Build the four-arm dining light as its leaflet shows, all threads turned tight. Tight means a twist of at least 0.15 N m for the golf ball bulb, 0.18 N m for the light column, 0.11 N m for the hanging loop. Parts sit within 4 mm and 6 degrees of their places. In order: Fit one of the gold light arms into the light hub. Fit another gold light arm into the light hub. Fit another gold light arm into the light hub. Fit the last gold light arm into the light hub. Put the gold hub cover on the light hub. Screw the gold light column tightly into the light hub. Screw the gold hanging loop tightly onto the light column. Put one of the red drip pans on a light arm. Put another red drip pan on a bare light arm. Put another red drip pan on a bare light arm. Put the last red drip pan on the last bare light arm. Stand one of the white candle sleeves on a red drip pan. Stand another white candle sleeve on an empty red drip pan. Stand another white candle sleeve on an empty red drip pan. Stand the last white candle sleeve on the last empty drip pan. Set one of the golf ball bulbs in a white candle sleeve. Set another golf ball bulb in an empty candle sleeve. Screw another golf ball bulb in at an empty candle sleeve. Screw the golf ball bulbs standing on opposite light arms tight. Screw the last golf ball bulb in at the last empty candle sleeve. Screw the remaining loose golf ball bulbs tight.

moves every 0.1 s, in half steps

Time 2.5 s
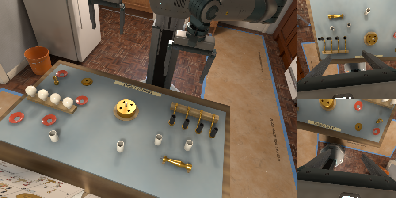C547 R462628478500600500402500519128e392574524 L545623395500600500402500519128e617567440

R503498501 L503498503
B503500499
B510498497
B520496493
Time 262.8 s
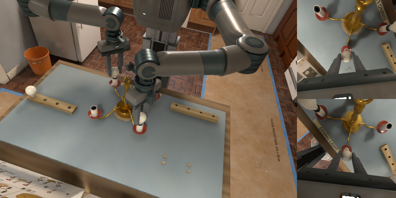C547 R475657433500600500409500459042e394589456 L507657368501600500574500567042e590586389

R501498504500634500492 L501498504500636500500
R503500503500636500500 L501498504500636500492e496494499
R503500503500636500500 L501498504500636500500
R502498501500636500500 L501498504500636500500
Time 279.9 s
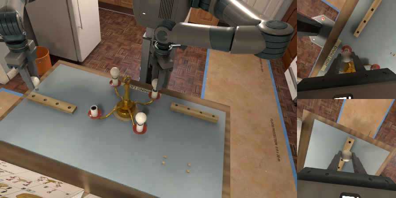C547 R395656406499600499500500600042e371592490 L524656417500600500529500404042e603573391

R609454459502428501500 L502500501498632501500
R613464460502428499500 L502500501498632501500e498496501
R613468458500428500500 L502500501498632501500
R615474457500428500500 L502500501498632501500
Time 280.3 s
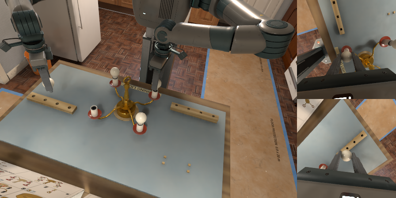C547 R412651399499600500461499592042e377590476 L524656417500600500460500408042e603572391

R615478457500428500500 L502500501498632501500e498498501
R617482457500430500500 L502500501498634501500
R617486457500430500500 L501500502498634501500
R615492457500430500500 L501500502498632501500e500498500
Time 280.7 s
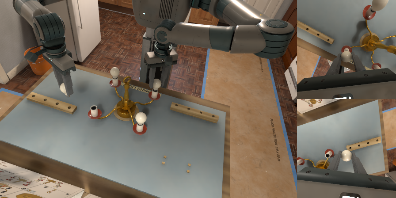C547 R432647391499600500426499567042e387588462 L524656416500600500406500467042e603572391

R613496458500430500500e570494427 L501500502498632501500
R605502460500434500500 L502500501500632500500
R592506466500442500500 L502500501500632500500
R574512474500454500500 L502500501500632500500
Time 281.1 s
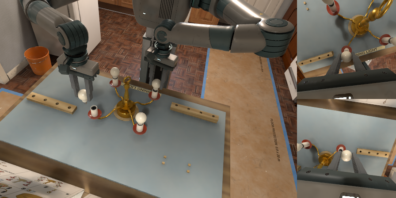C547 R451648384499600500405498531042e399587450 L524656416500600500411500545042e602571391

R553512482499466498500 L502500501500632500500e504500501
R534510490499478498500 L501500502500632500500
L501500504500632500500
L501500504500608500500
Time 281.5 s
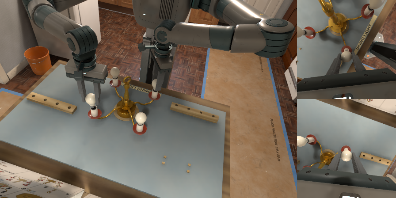C547 R458650381499600500401499515042e404589446 L524657416500600500481500598042e602571391

L501500504500564500500
L501498504500526500500
hold
hold
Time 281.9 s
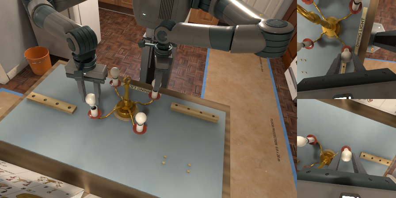C547 R458650381499600500401499515042e404589446 L524657416500600500500500600042e602571391

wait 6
R501498504
R502498508
R504500513
R505502515
R502504514
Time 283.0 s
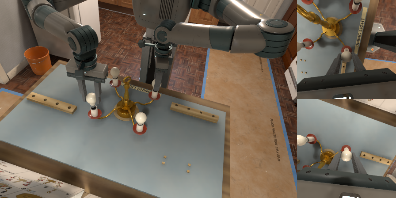C547 R458650382499600500401499515042e404589447 L524657416500600500500500600042e602571391

R502506512
R501508510
R502510508
R501512504
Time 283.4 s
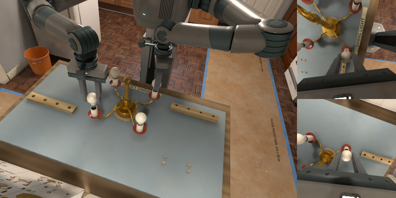C547 R459652383499600500401499515042e403590447 L524657416500600500500500600042e603571391

R501512502
R501512502
R503512503499500502500
R503512503
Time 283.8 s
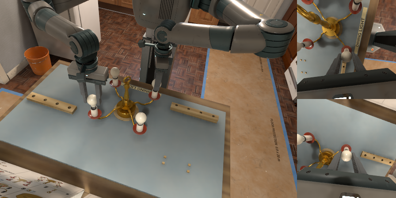C547 R458655383499600500401499515042e403592447 L524657416500600500500500600042e603571391

R503512503 L502498501
R501508502
hold
R501504502500500500500
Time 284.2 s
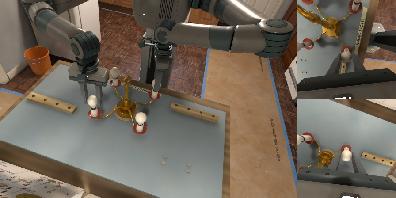C547 R459656384499600500401499515042e403592447 L524657416500600500500500600042e603571391

hold
hold
R501504504500544500500 L502498501500500500512
R501504504498590501500 L502498501500492500500e500494500
R501504504498622499500 L501498502500454500500e496496499
